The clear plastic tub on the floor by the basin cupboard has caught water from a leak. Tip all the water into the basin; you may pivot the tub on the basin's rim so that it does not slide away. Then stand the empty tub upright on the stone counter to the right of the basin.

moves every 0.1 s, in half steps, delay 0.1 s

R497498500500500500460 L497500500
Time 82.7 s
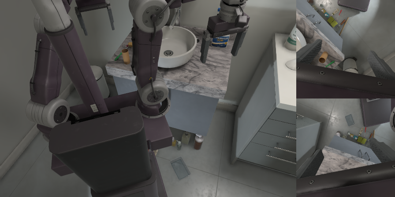C551 R555611388500600500403500475110e494554371 L436610444500600500403500475110e417572392

R497500500500500500460 L494500500
R497506500500500500460 L493498501500498500500
R498516504500500500468 L483498504500496500500
R498530510 L470500507500492500500
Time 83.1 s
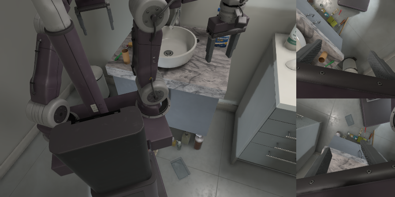C551 R555612388500600500403500475055e494554371 L435610445500600500403500474110e417572392

R499550514500498503500 L451500513500486500500
R500570518 L435500516500482500500
R500588521498498504500 L425500516500480500500
R498600523498496504500 L421498514500478500500
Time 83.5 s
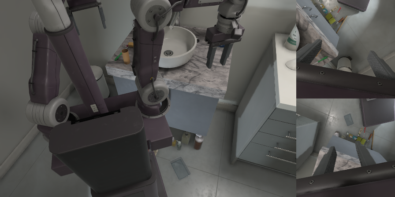C551 R555625392498600499403498474046e496554371 L425610448500600500407500464110e413572393

R499606517500496506500 L431498511500480500500
R499610511501498504500 L445500507501484502500
R500612506500498503500 L463500502501490502500
R498614501500496503500 L479498500
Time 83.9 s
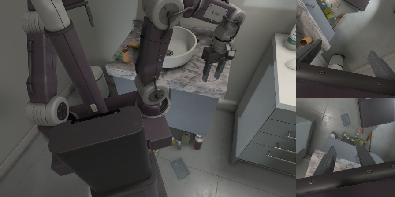C551 R555648395494600498404493472046e504555375 L411610450500600500412500452110e406572394

R497614500500496503500 L490498498500498500500
R497612500498498504500
R497612500498498504500
R499612498500496503500
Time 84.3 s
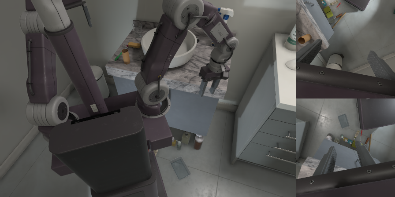C551 R555676395489599496405489470046e522561382 L410610450500600500413500451110e405572394

R499614498500496503500
R499614498500498503500
R499612498500498503500
R499612498500496503500
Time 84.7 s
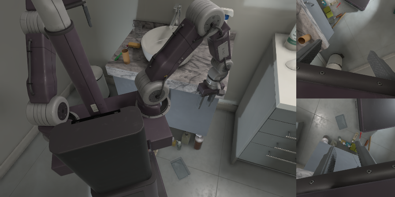C551 R555700395486599495407485468046e540575389 L410610450500600500413500451110e405572394

R499612498500496503500
R497614500498498504500
R499614498497498503500
R499612498498496501500
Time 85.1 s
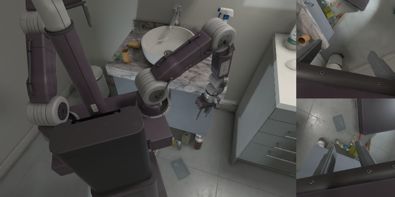C551 R554725395482598493408480466046e553596395 L410610450500600500413500451110e405572394

R499612498500496503500
R497612500500498503500
R497612500500498503500
R500610500500496503500
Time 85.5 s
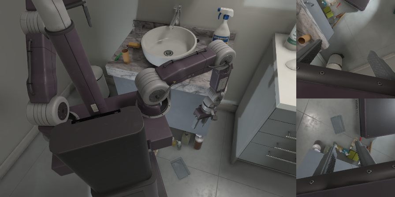C551 R554747395479597492409477464046e558615397 L410610450500600500413500451110e405572394

R500604500500496503500
R499594498498498501500
R499576498498498501500
R499556498
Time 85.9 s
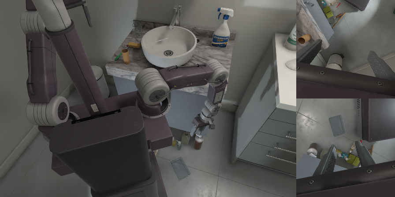C551 R554769395476597490411474463046e558638397 L410610450500600500413500451110e405572394

R500536500
R500520500
R500508500
R499502498500500500500
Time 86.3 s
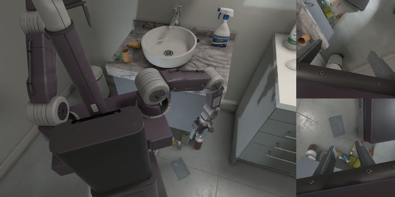C551 R554776395476597490411474462046e555649396 L410610450500600500413500451110e405572394

R500498500
hold
hold
R499498498
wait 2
R497496497 L496498495
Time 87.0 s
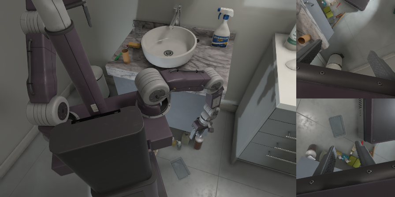C551 R554776395476596490411474462046e555649396 L410610450500600500413500451110e405572394

hold
hold
hold
L497500500
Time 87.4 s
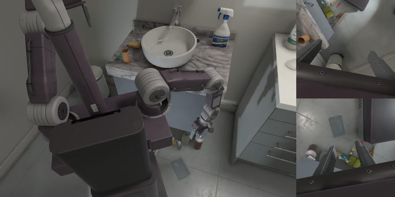C551 R554776395476596490411474462046e556648396 L410610450500600500413500451110e405572394

R500502500 L497502500
R500510500e500512500 L499510498e501512502
R499520498e500522500 L499520498e501524502
R499528498e500530500 L497530497e501534502
R500538500e500540500 L497540497e500536497
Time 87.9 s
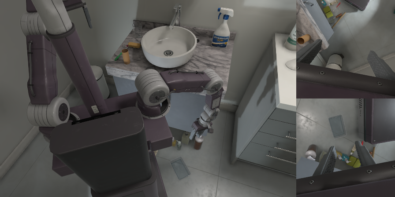C551 R554778395476596490411474462046e555651396 L410612450500600500413500451110e405574394

R500546500e497550500 L497548497e502538493
R499552498e496554498 L499552498e501536492
R499546498e497548500 L499548498e500538494
R499540498e500542500 L497542497e502542499
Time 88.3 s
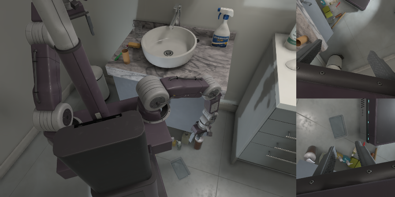C551 R554788395476596490411473462046e555661396 L409622450500600500413500451110e405581393

R497540500e500540500 L497540497e501544502
R500542500e500544500 L499542498e501544502
R500542500e500544500 L499542498e502542499
R499538498e500540500 L499540498e501542502
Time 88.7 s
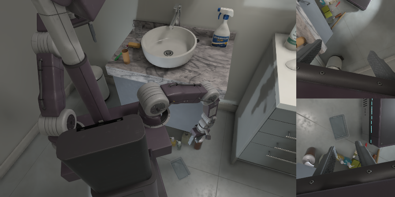C551 R554799395476596490411474462046e555673396 L410633450500600500413500451110e405593392

R499540498e500542500 L497540497e500540500
R500538500e500542500 L497540497e501542502
R499540498e500542500 L499540498e501544502
R499542498e500544500 L499542498e501542502
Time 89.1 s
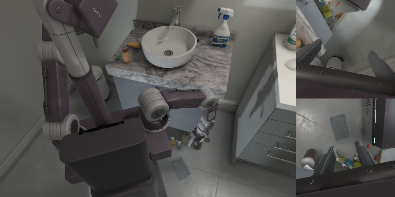C551 R554808395476596490411474462046e555682396 L410642450500600500413500451110e405602392

R500540500e500542500 L499540498e501544502
R498540501e500542500 L496542498e500542500
R497540500e500542500 L496542498e500542500
R499540498e500542500 L499540498e501542502
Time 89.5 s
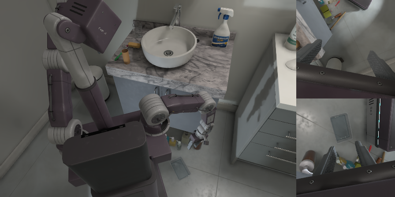C551 R554816395476596490411474462046e555688396 L409650450500600500413500451110e405608392

R500538500e500540500 L499540498e501542502
R500538500e500540500 L499540498e501542502
R500538500e500540500 L499538498e501542502
R499536498e502538499 L499536498e503544503
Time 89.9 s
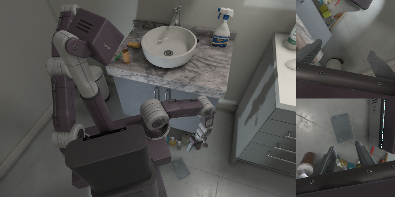C551 R554824395476596490411474462046e555697396 L409659450500600500413500451110e405617392

R499528498e504530502 L499530498e502550509
R500518500e504520502 L497520497e502542512
R500508500 L499510498
hold
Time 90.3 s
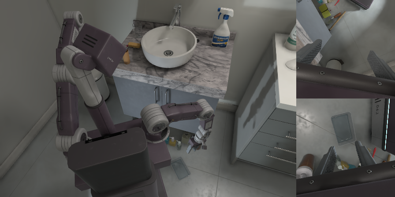C551 R554831395476596490411474462046e556703396 L410665450500600500413500451110e405627394

L499500498
hold
hold
R500500500
R500506500e500510500 L499508498e501510502
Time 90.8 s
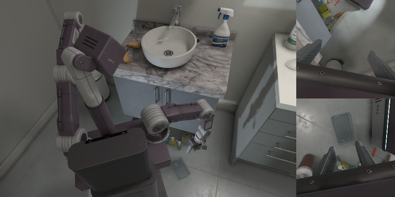C551 R554831395476596490411474462046e556704396 L410665450500600500413500451110e405627394

R500516500e500520500 L499518498e501520502
R500528500e500530500 L499528498e501530502
R500536500e500538500 L497536500e502536499
R499546498e499548498 L497546497e500536494
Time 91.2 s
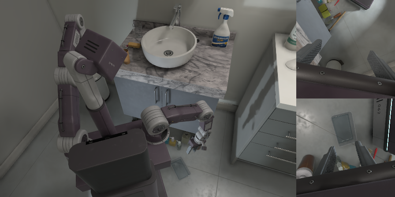C551 R554835395476596490411474462046e555707396 L410669450500600500413500451110e405630394

R499552498e496556498 L497554497e501534489
R500548500e497550500 L499550498e500538494
R500540500e500544500 L499542498e502542499
R499540498e500540500 L499540498e501542502
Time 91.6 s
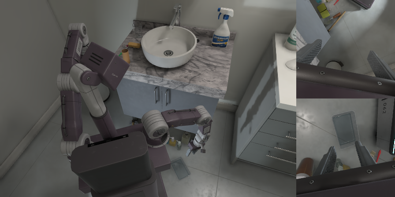C551 R554846395476596490411474462046e555720396 L409681450500600500413500451110e405640392

R499540498e500544500 L499542498e502542499
R500542500e500544500 L499542498e502542499
R500540500e500542500 L499540498e501544502
R500540500e500542500 L499540498e501544502
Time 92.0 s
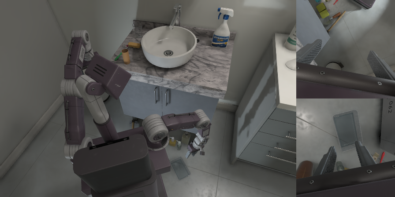C551 R554854395476596490411474462046e555727396 L410689450500600500413500451110e405647392

R500538500e500540500 L499540498e501544502
R500540500e500542500 L499542498e500542500
R500542500e500544500 L499544498e502542499
R499544498e500546500 L499542498e502542499
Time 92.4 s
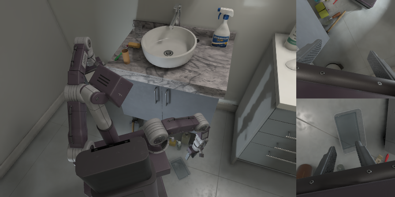C551 R554863395476596490411474462046e555736396 L410697450500600500413500451110e405656392

R499542498e500544500 L497540500e500542500
R500536500e500538500 L497538500e501542502
R500538500e500540500 L499540498e500540500
R500538500e500540500 L499538498e501542502
